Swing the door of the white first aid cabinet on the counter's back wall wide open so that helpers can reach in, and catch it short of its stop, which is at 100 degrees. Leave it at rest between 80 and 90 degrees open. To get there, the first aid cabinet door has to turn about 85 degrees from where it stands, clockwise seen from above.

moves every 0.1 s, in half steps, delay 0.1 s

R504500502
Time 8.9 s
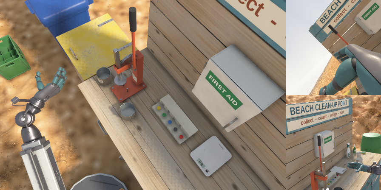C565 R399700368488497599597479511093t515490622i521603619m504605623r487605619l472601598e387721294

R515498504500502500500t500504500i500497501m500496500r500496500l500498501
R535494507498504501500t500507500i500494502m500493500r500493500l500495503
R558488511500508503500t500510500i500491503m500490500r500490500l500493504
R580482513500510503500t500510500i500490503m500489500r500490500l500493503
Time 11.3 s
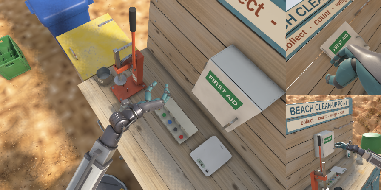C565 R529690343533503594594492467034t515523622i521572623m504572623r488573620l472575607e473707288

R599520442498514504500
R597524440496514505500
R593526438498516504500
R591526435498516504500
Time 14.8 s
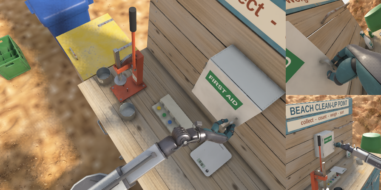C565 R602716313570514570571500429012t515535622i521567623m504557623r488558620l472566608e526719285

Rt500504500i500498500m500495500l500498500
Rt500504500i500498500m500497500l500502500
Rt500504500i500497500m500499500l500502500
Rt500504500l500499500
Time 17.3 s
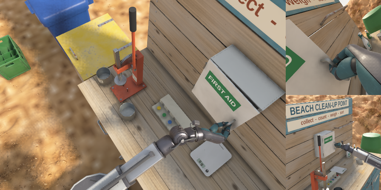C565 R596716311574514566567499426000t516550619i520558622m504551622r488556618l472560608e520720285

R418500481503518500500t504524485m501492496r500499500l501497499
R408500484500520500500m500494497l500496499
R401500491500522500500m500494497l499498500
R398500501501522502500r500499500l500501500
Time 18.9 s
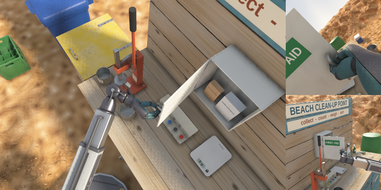C565 R525716331598514514514500401000t516551619i520559622m504548621r488553618l472560608e463720328

R483500520500504500500l500497500
R490500510r500498499
hold
hold
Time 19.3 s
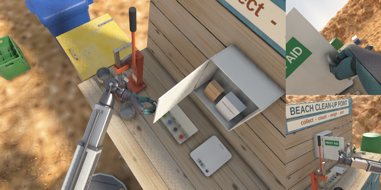C565 R523716335599514510510500401000t516551619i520559622m504548621r488552618l472559608e461720335

Rt503522486i500487496m501496498
R496500501t501511494i500494498m501498499r500500501l500499500
R493500500t500499500i499500500m499500500r500501500l500501500
Ri499500500m500501500
R493498500i500501500m500501500l500501500
R493498500t500500499m500502500r500501500l500502500
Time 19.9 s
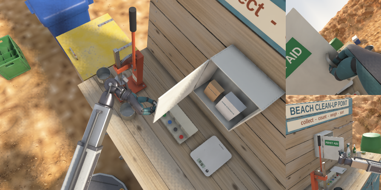C565 R522716335599514510511500401000t516548620i520560622m504549621r488553618l473559608e461720335

R493498500i500502500m500502500r500502500l500502500
R493498500t499495499i500505500m499507500r500506500l500504500
R490500500t498486501i500510501m500508501r500510501l500507500
R486498501t498479501i500513501m500511501r500511501l501507500
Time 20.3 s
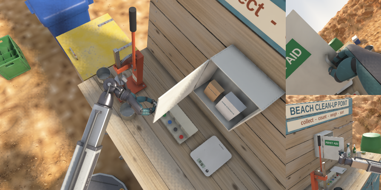C565 R520716334599514511511500401005t516540620i521566623m503555621r488559618l473564608e459720334

R483498500t499479501i500514500m501512501r500512501l500508500
R470496497500498500500t500488501m500513501r500510500l500508500
R455494496500492500500t500496501m500510501l499506500
R439492495500484500500i501500500r500503500
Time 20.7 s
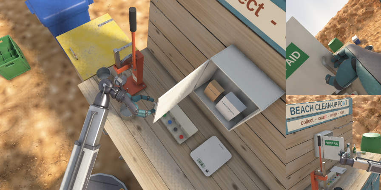C565 R513715334598514513514500401039t515521622i521579623m504570623r488572619l473574608e452719332

R429490495500476500500
R428492497498474501500i500498500m500501500l500501500
R434492499500478500500i500497500
R448494501500484500500
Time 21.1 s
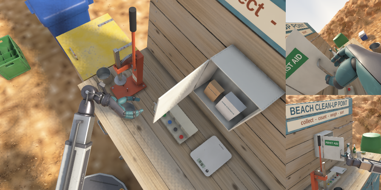C565 R499713333595514529529500404039t515522622i521578623m504573623r488573619l473575608e440718324

R465496503500488500500i500497500
R484498502i500497500
hold
hold
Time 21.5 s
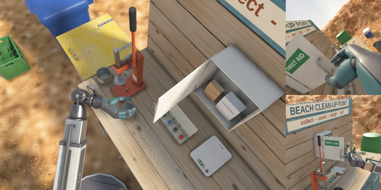C565 R492712334592514535536500407037t514522622i521574623m504573623r488573619l473576608e432718319

R502500503
hold
hold
R504500499
hold
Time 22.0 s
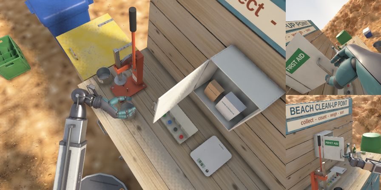C565 R492712334593514535536500407036t514522622i521573623m504573623r488573619l473576608e432718319

hold
hold
hold
hold
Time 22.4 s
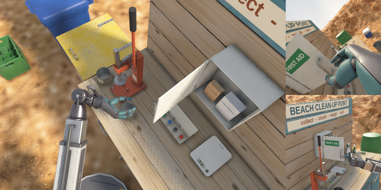C565 R492712333593514535536500407036t514522622i521573623m504573623r488573619l473576608e432718319

hold
hold
hold
hold
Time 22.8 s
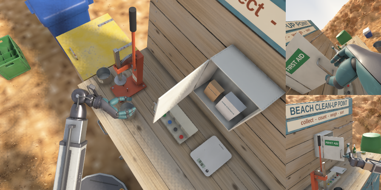C565 R492712333593514535536500407036t514522622i521573623m504573623r488573619l473576608e432718319

done
